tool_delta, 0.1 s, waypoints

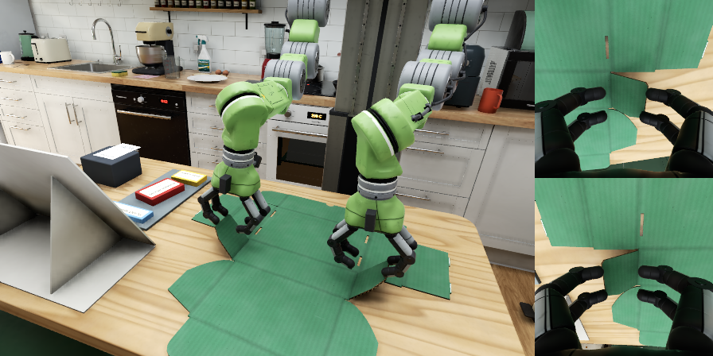R -62 397 586, -8 100 3, 90 9 -42, 42, tips 18 -32 131, 18 25 129, -18 25 129, -18 -31 130. L 195 397 466, 8 100 -4, 90 -9 -43, 49, tips 18 35 131, 18 -31 130, -18 -31 130, -18 30 130. Base. Camera 1309, 1 44 90, 100 -3 0

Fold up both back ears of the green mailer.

R504472520478501500504t500502500i500506501m500506501r500501500 L490528520522500500494t500494499i500499500m500499500r500501500 B500500500
